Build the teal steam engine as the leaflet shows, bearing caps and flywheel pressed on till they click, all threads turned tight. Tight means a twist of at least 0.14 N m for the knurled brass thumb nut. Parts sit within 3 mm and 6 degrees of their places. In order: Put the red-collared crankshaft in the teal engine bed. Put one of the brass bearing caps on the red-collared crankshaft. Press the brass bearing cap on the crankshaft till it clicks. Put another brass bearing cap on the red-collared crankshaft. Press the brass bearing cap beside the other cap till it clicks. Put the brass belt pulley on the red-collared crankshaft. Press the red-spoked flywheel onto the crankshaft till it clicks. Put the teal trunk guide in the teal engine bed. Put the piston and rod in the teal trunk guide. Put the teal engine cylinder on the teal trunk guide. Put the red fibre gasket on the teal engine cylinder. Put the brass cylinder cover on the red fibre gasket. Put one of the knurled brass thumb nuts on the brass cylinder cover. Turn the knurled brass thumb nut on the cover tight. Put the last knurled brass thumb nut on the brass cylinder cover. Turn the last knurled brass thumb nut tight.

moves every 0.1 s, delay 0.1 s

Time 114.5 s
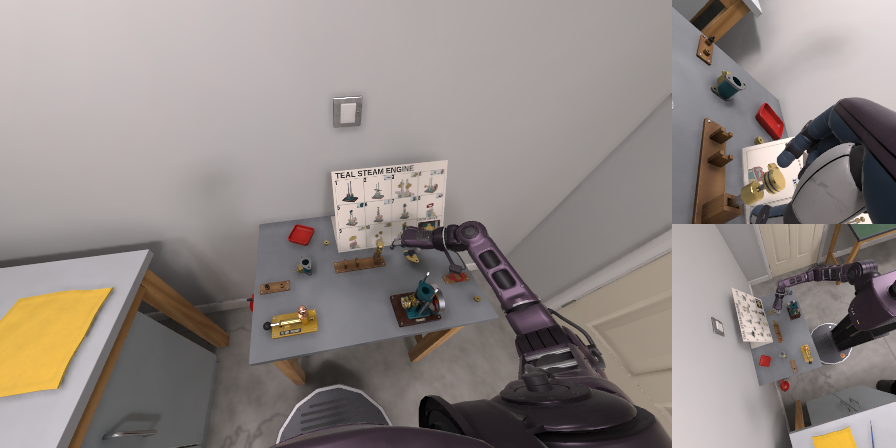C548 R548641348473593526408468521020t513516605i513563605m505536563r492534556l482533550e588604270

R485502513513486493500
R486501513512486494500
R486502514512485494500
R486502513512486494500
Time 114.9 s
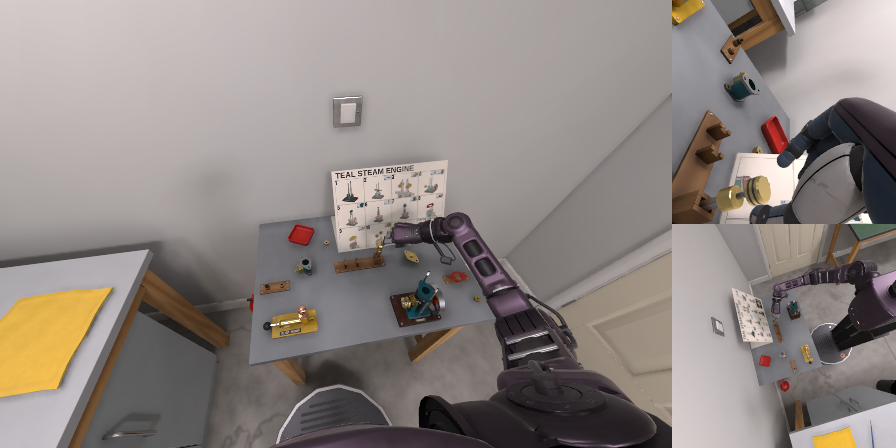C548 R542642355475590537403475496020t513516605i513563605m505536563r492534556l482533550e583605277

R487501511510488495500e493495515
R490501508508491496500e498492512
R495500504505495498500e501493507
R498500501502498499500e501497502
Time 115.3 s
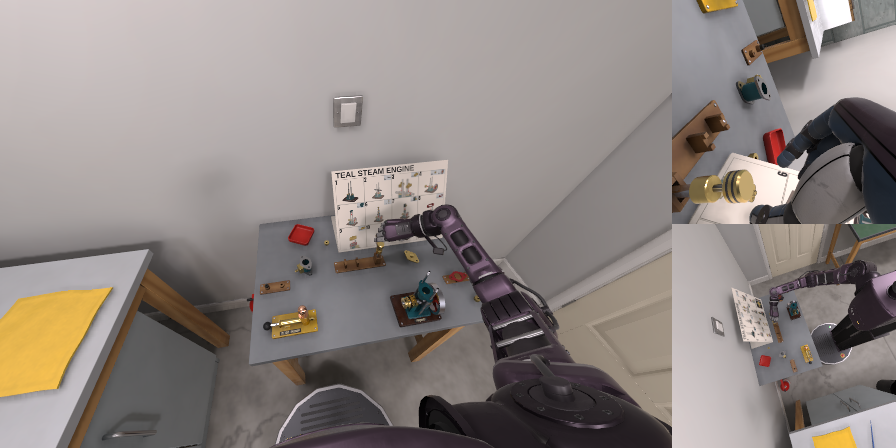C548 R538642360474586545404484476020t513516605i513563605m505536563r492534556l482533550e580603283

Re500500501
hold
hold
R499506497
